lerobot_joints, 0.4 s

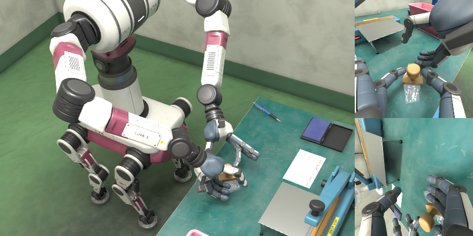R joints 115 48 48 85 -97 -20 -154, 745 -317 66, 60 22 -77, -72 -26 -64, 55, tips 0 -37 145, 23 35 147, 0 36 146, -23 35 147. L joints 105 -14 50 65 14 21 21, 686 -256 73, 59 -63 -50, -73 -68 0, 32, tips 0 26 145, 23 -101 131, 0 -24 147, -23 -98 133. Torso joints 145. Camera 1226 -1113 1268, -46 56 -69, 83 54 -12
{"right_j1.pos": 115.2, "right_j2.pos": 48.3, "right_j3.pos": 48.3, "right_j4.pos": 85.2, "right_j5.pos": -97.3, "right_j6.pos": -19.9, "right_j7.pos": -153.6, "right_grip.pos": 44, "right_thumb_x.pos": 0.0, "right_thumb_y.pos": -37.3, "right_thumb_z.pos": 145.0, "right_index_x.pos": 23.0, "right_index_y.pos": 35.3, "right_index_z.pos": 146.9, "right_middle_x.pos": 0.0, "right_middle_y.pos": 35.6, "right_middle_z.pos": 146.5, "right_ring_x.pos": -23.0, "right_ring_y.pos": 35.5, "right_ring_z.pos": 146.7, "left_j1.pos": 104.8, "left_j2.pos": -14.2, "left_j3.pos": 49.9, "left_j4.pos": 64.5, "left_j5.pos": 14.2, "left_j6.pos": 21.0, "left_j7.pos": 20.5, "left_grip.pos": 25, "left_thumb_x.pos": 0.0, "left_thumb_y.pos": 25.8, "left_thumb_z.pos": 144.7, "left_index_x.pos": 23.0, "left_index_y.pos": -100.7, "left_index_z.pos": 131.0, "left_middle_x.pos": 0.0, "left_middle_y.pos": -24.1, "left_middle_z.pos": 146.9, "left_ring_x.pos": -23.0, "left_ring_y.pos": -97.8, "left_ring_z.pos": 133.3, "t1.pos": 145.0}

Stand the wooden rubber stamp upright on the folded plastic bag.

{"right_j1.pos": 115.5, "right_j2.pos": 48.4, "right_j3.pos": 48.4, "right_j4.pos": 85.1, "right_j5.pos": -96.4, "right_j6.pos": -20.1, "right_j7.pos": -154.4, "right_grip.pos": 43, "right_thumb_x.pos": 0.0, "right_thumb_y.pos": -36.9, "right_thumb_z.pos": 144.9, "right_index_x.pos": 23.0, "right_index_y.pos": 35.2, "right_index_z.pos": 147.0, "right_middle_x.pos": 0.0, "right_middle_y.pos": 36.0, "right_middle_z.pos": 146.6, "right_ring_x.pos": -23.0, "right_ring_y.pos": 35.8, "right_ring_z.pos": 146.8, "left_j1.pos": 104.8, "left_j2.pos": -14.2, "left_j3.pos": 49.9, "left_j4.pos": 64.5, "left_j5.pos": 14.2, "left_j6.pos": 21.0, "left_j7.pos": 20.5, "left_grip.pos": 29, "left_thumb_x.pos": 0.0, "left_thumb_y.pos": 29.8, "left_thumb_z.pos": 144.7, "left_index_x.pos": 23.0, "left_index_y.pos": -103.2, "left_index_z.pos": 128.5, "left_middle_x.pos": 0.0, "left_middle_y.pos": -28.2, "left_middle_z.pos": 146.9, "left_ring_x.pos": -23.0, "left_ring_y.pos": -101.8, "left_ring_z.pos": 129.3, "t1.pos": 145.0}
